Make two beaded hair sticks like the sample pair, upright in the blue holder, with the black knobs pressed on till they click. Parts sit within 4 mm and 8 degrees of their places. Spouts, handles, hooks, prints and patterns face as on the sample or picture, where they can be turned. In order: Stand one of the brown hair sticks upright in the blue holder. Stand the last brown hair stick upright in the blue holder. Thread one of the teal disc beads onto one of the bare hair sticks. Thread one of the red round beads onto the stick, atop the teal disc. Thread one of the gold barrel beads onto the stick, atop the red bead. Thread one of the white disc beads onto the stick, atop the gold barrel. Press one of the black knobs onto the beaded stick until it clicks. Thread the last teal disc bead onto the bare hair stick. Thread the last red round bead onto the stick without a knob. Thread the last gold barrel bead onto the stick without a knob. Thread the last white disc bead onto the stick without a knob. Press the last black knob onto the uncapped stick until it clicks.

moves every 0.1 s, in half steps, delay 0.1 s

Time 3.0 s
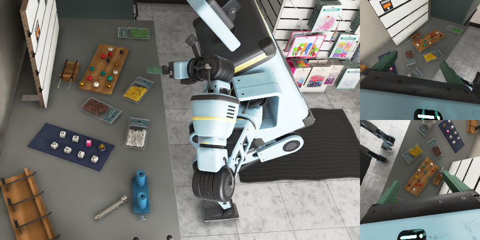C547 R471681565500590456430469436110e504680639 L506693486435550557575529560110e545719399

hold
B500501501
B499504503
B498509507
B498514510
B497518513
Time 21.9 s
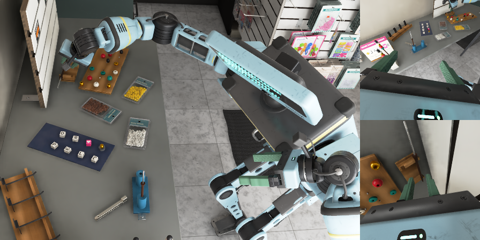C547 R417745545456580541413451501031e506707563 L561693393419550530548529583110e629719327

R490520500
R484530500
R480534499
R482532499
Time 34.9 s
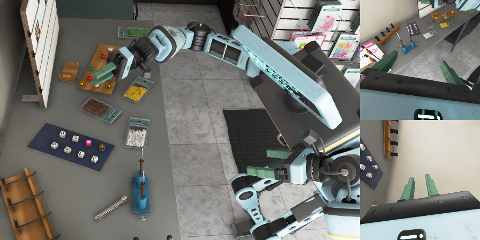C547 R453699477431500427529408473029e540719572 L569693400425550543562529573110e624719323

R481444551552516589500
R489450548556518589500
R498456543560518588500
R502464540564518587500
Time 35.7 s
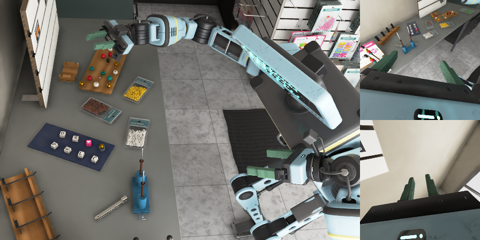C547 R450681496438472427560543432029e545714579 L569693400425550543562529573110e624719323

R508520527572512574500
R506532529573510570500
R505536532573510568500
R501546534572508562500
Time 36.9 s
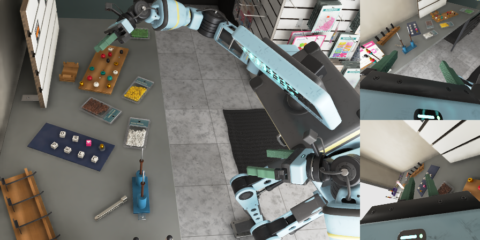C547 R450709523442527423447559561029e554712587 L569693400425550543562529573110e623719323

R495542557547496517500
R496540555545496514500
R498534551538496510500
R499526545532496509500
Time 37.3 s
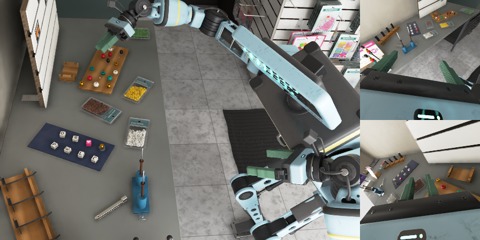C547 R449718536439545435439525575029e556712589 L569693400425550543562529573110e623719323

R500522538527496508500
R499518533523498505500
R500514524517500504500
R500508516510500502500
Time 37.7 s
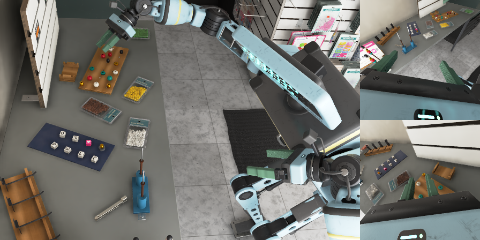C547 R449724546437556445436503577029e557711590 L569693400425550543562529573110e623719323

R500504510506500501500
hold
hold
R498506500500504500500
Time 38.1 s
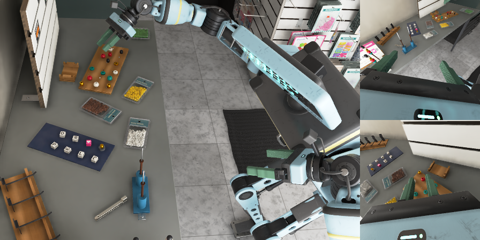C547 R449725547437557447436500577029e557711590 L569693400425550543562529573110e623719323

R496512503500510500500
R493522507500520498500
R491532509500526498500
R490536512500530500500
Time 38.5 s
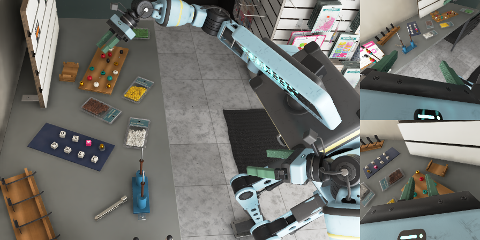C547 R448727548433558453442500582029e558712591 L569693400425550543562529573110e623719323

R488536514500532500500
R490534512500534500500
R489534510500534498500
R489532510500532498500
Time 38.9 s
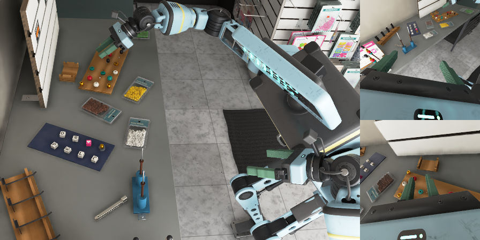C547 R446735551424557470463500593029e560713592 L569693400425550543562529573110e623719323

R487528508500532500500
R489524508500532500500
R491520507500530500500
R493514505500522500500
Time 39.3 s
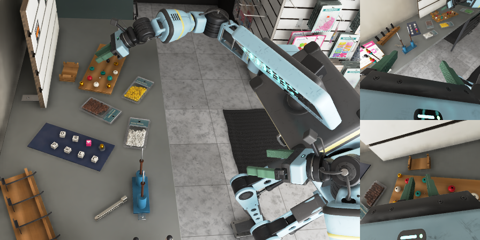C547 R443741553419558489487500599029e558714591 L569693400425550543562529573110e623719323

R494510503500514500500
R498504502500508500500
hold
hold
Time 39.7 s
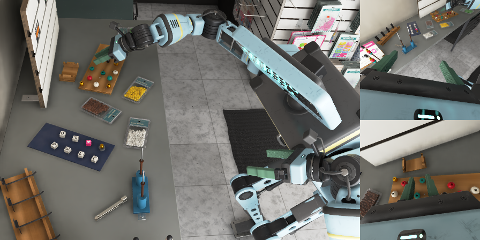C547 R442744554418558499499500600029e556715589 L569693400425550543562529573110e623719323

hold
R494510499
R490524500
R484536500
R480540503
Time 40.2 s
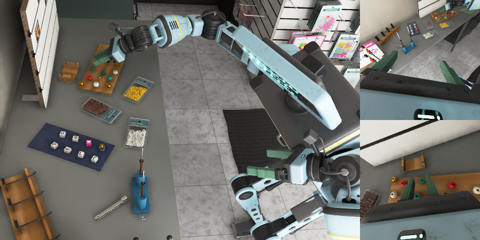C547 R441746553418558499499500600029e555715588 L569693400425550543562529573110e623719323

R480538501e488502488
R484534500
R490520500
R496512499
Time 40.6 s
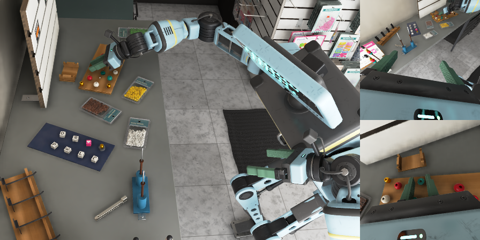C547 R437754554418558499499500600029e552716586 L569693400425550543562529573110e624719323

hold
hold
R500506502500500498494
hold
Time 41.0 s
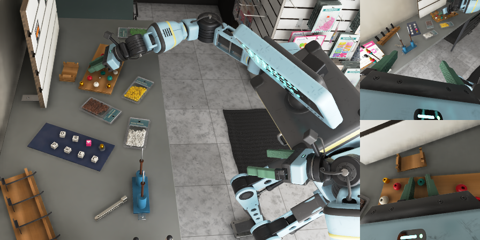C547 R436754553418557499499500600028e551717585 L569693400425550543562529573110e624719323

R500506502500500498494
R500506502500500498494
R500506500500500498494
R500506500500500498494
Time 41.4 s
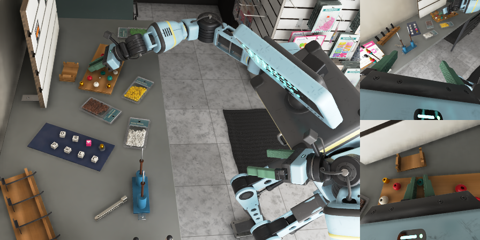C547 R436755554418557499499500600017e551717585 L569693400425550543562529573110e624719323

hold
R500506500500500500494
hold
hold
R502496498
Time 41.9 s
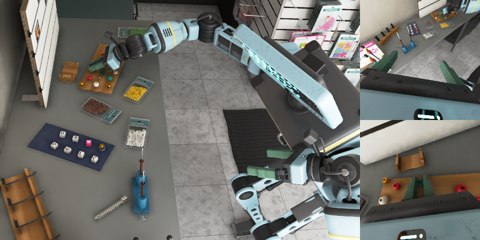C547 R436754554418557499499500600017e551717585 L569693400425550543562529573110e624719323

R503486493
R511472480500498500500
R521464462500496500500
R533464440500492500500
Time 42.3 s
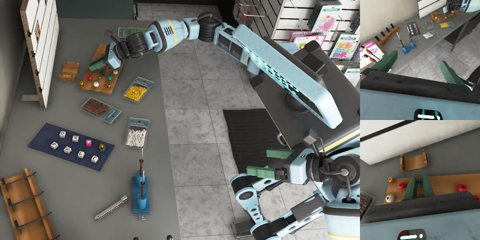C547 R438751551418557499498500600017e552716586 L569693400425550543562529573110e624719323

R543468421500490500500
R545472412500492500500
R547474410500492500500e491486491
R547472410500490500500e486482486
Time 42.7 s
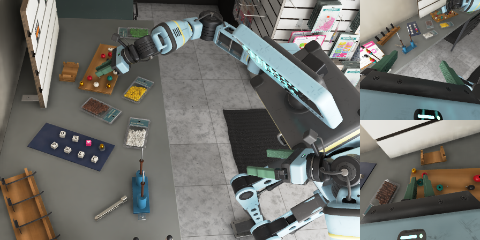C547 R447744533418557493492500600017e552715586 L569693400425550543562529573110e624719323

R547472408500490498500
R547474410500490498500
R549472408500490500500
R547472412500492500500e475484471
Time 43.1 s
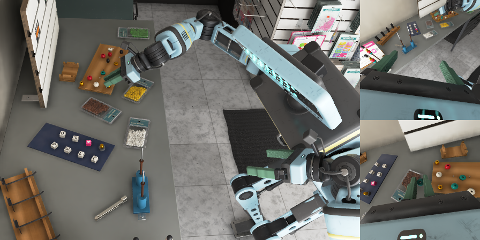C547 R458737513419557487485500599017e548712582 L569693400425550543562529573110e624719323

R547472410500492500500e473480466
R547474410500490500500e472480462
R547474410500490500500e471478458
R547474412500490498500
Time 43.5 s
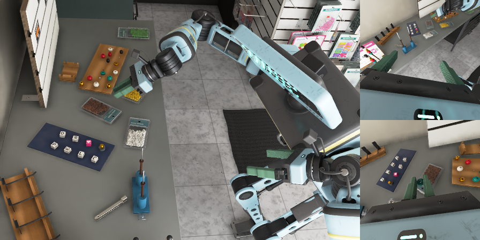C547 R468731493420557482478500598017e542708575 L569693400425550543562529573110e624719323

R547472410500490498500
R545472412500490500500
R547472410500490500500e472474437 Le500498500
R549474410500492500500e476468433
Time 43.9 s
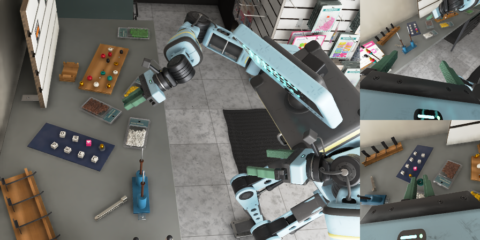C547 R478725473422557476471500596017e536704563 L569693400425550543562529573110e624719323

R549472410500492500500
R547472410500490500500
R547472410500490500500
R547472410500490500500e490472419
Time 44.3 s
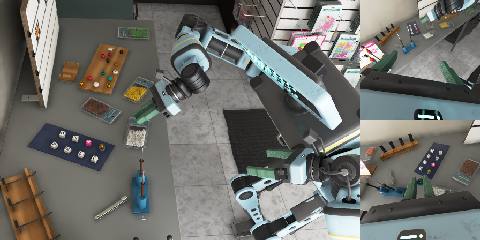C547 R489719453424557470464500593017e531698547 L569693400425550543562529573110e624719322

R549472410500490500500e496468418
R549472412500492502500e500470419
R547474410500490500500
R547472410500490500500
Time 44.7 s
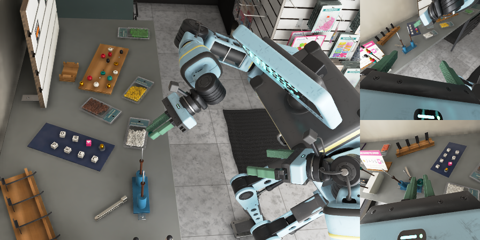C547 R500713433426557465458500591017e529691529 L569693400425550543562529573110e624719322

R546474414500490500500
R539484423498490500500
R527496439498492500500
R513506464500494500500e508494471
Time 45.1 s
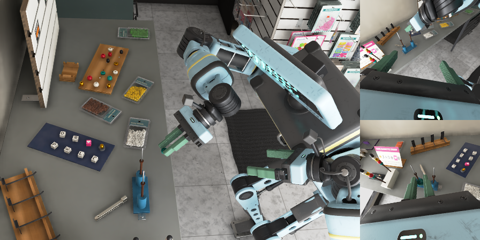C547 R509708415428557460451500587017e531688512 L569693400425550543562529573110e624719322

R504510483500496500500e503498491
R499508496
hold
hold
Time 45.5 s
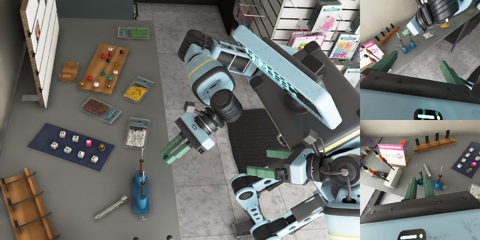C547 R510710411429557458449500586017e532688508 L569693400425550543562529573110e624719322

hold
R493502495
R484502488
R473502480
R464500477
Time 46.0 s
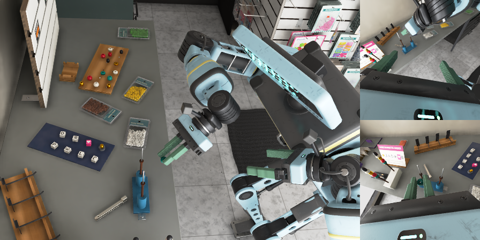C547 R507710409429557459450500586017e532688508 L569693400425550543562529573110e624719322

R469500480
R478500487
R489500494
hold
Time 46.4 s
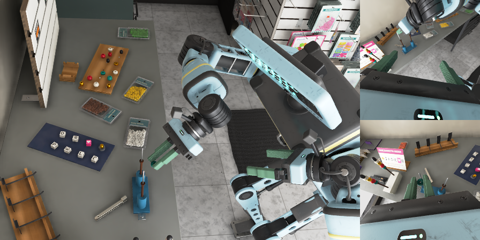C547 R501710406429557459450500586017e532690504 L569693400425550543562529573110e624719322

hold
R493502495
R484504488
R477504483500500498500
R477502483
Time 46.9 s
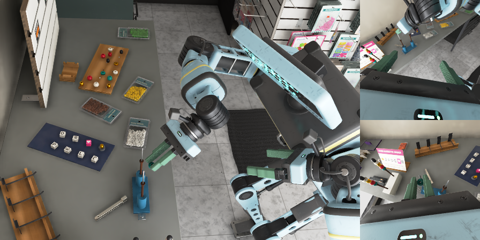C547 R499711405429557459450500586017e532691503 L569693400425550543562529573110e624719322

R482500487
R487500492
R491504495
R495508497
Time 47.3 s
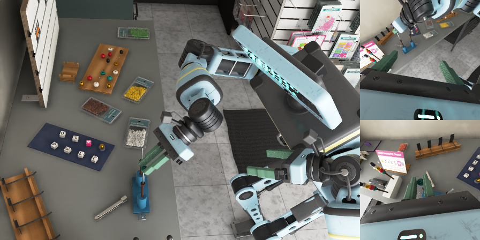C547 R495711402430558459450501586017e533692500 L569693400425550543562529573110e624719322

R497510496
R497512496
R500512498
R500512500
